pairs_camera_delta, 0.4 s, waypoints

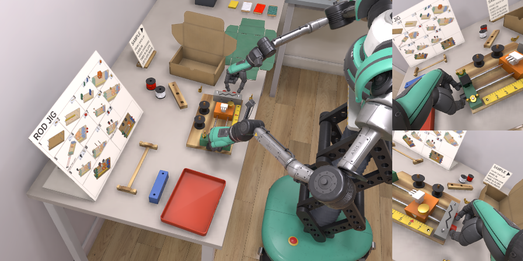R 157 -172 1618, -6 83 56, -97 -17 16, 15, tips 15 26 124, 15 68 126, 6 43 74, -10 40 66, -22 39 60. L 88 48 1415, 5 46 89, 97 17 -15, 13, tips 15 -27 124, 15 -66 125, 7 -44 74, -10 -40 66, -21 -39 59. Base. Camera 1157, 1 -67 -75

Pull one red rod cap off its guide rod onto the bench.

R: position x=+0 y=+17 z=+17 grip=+1 thumb thumb_x=+0 thumb_y=+0 thumb_z=+0 index index_x=+0 index_y=+0 index_z=+0 middle middle_x=+0 middle_y=+1 middle_z=+0 ring ring_x=+0 ring_y=-1 ring_z=+0 little little_x=+0 little_y=+0 little_z=+0 | L: position x=+0 y=+15 z=+17 grip=+1 thumb thumb_x=+0 thumb_y=+1 thumb_z=+0 index index_x=+0 index_y=-1 index_z=+0 middle middle_x=-1 middle_y=+0 middle_z=+0 ring ring_x=+0 ring_y=+0 ring_z=+1 little little_x=+0 little_y=+0 little_z=+1 | base forward=+0 left=+0 turn_left=+0.0
